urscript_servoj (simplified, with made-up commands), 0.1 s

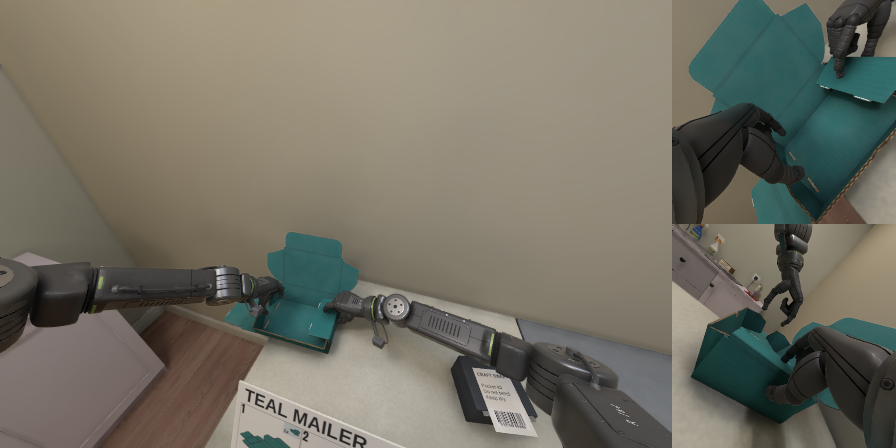R joints 45 40 -73 88 118 -17 -66, 538 -38 862, 25 46 -85, 39 75 53, 23, tips 12 15 105, 12 65 105, 5 37 57, -8 34 51, -18 34 46. L joints 98 38 -130 97 56 -22 51, 568 130 900, 4 -2 -100, -82 58 -4, 32, tips 13 -9 104, 13 -70 105, 5 -36 62, -8 -34 56, -18 -33 50. Torso joints 759. Base. Camera 142 -8 1449, 83 -8 -56, -10 -100 0
right: servoj([0.7905, 0.6956, -1.2656, 1.5329, 2.0550, -0.2890, -1.1497])
right: rq_move(181)
right: set_thumb([0.012, 0.015, 0.105])
right: set_index([0.012, 0.065, 0.105])
right: set_middle([0.005, 0.037, 0.057])
right: set_ring([-0.008, 0.034, 0.051])
right: set_little([-0.018, 0.034, 0.046])
left: servoj([1.7191, 0.6562, -2.2635, 1.6845, 0.9813, -0.3776, 0.8898])
left: rq_move(154)
left: set_thumb([0.013, -0.009, 0.104])
left: set_index([0.013, -0.070, 0.105])
left: set_middle([0.005, -0.036, 0.062])
left: set_ring([-0.008, -0.034, 0.056])
left: set_little([-0.018, -0.033, 0.050])
set_torso([0.759])
set_base([0.000, 0.000, 0.0000])

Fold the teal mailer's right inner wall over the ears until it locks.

right: servoj([0.7945, 0.6959, -1.2697, 1.5335, 2.0530, -0.2876, -1.1448])
right: rq_move(188)
right: set_thumb([0.012, 0.016, 0.105])
right: set_index([0.013, 0.064, 0.105])
right: set_middle([0.005, 0.037, 0.059])
right: set_ring([-0.008, 0.034, 0.053])
right: set_little([-0.018, 0.033, 0.048])
left: servoj([1.6316, 0.7341, -2.1158, 1.7479, 0.7818, -0.5870, 1.1358])
left: set_index([0.013, -0.071, 0.105])
left: set_middle([0.005, -0.037, 0.062])
left: set_ring([-0.008, -0.034, 0.055])
set_torso([0.758])
set_base([0.000, 0.000, -0.0002])
